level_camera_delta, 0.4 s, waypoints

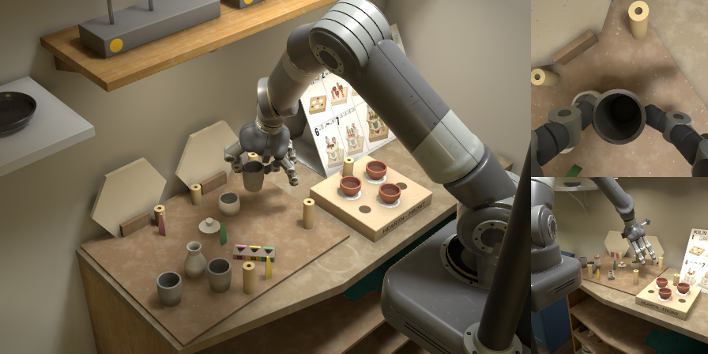R -21 1024 1388, -19 92 36, 98 15 12, 45, tips 0 -36 175, 30 97 176, 0 32 178, -30 96 176. Base. Camera 1163, 0 60 80, 100 -1 0

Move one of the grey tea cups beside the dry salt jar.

R522559504499500500485t500508498i500501500m500487497r500500500 B501500500
